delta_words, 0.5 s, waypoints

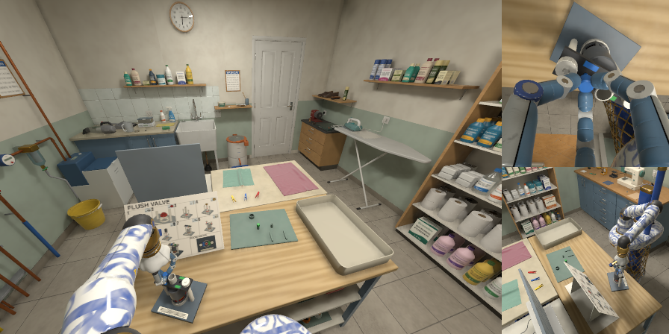R -308 631 320, 0 100 2, 98 0 -20, 13, tips 0 -14 146, 13 8 146, -12 7 146. Base. Camera 1623, 0 51 86, 100 0 0

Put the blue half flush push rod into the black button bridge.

R down 5 close 13t500509496i489494495m512493494 B500500500
